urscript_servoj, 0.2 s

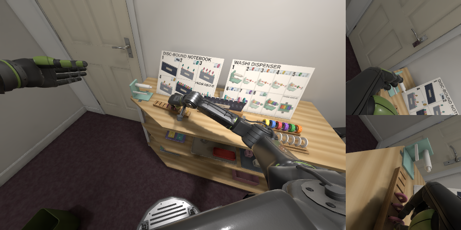R joints 49 35 -52 90 35 -51 -7, 626 -166 42, 42 -21 -88, 68 72 16, 0, tips 15 36 124, 16 58 126, 7 43 74, -10 40 66, -21 39 60. L joints 58 52 -22 119 65 -71 120, 522 172 389, 39 -90 -20, -83 -43 35, 96, tips 15 12 123, 21 -106 124, 4 -106 125, -13 -107 122, -28 -104 102. Torso joints 357. Base. Camera 100 -19 546, 66 -17 -73, -24 -97 0
servoj([0.8553, 0.6190, -0.9156, 1.5767, 0.6178, -0.8871, -0.1145]) # right
rq_move(255) # right
set_thumb([0.015, 0.036, 0.124]) # right
set_index([0.016, 0.058, 0.126]) # right
set_middle([0.007, 0.043, 0.074]) # right
set_ring([-0.010, 0.040, 0.066]) # right
set_little([-0.021, 0.039, 0.060]) # right
servoj([1.0163, 0.9039, -0.3924, 2.0855, 1.1355, -1.2388, 2.0894]) # left
rq_move(0) # left
set_thumb([0.015, 0.012, 0.123]) # left
set_index([0.021, -0.106, 0.124]) # left
set_middle([0.004, -0.106, 0.125]) # left
set_ring([-0.013, -0.107, 0.122]) # left
set_little([-0.028, -0.104, 0.102]) # left
set_torso([0.357])
set_base([0.000, 0.000, 0.0000])

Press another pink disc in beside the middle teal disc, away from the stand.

servoj([0.8571, 0.6140, -0.9165, 1.5709, 0.6163, -0.8858, -0.1154]) # right
rq_move(254) # right
set_thumb([0.015, 0.041, 0.124]) # right
set_index([0.017, 0.053, 0.126]) # right
set_base([0.000, 0.000, 0.0001])
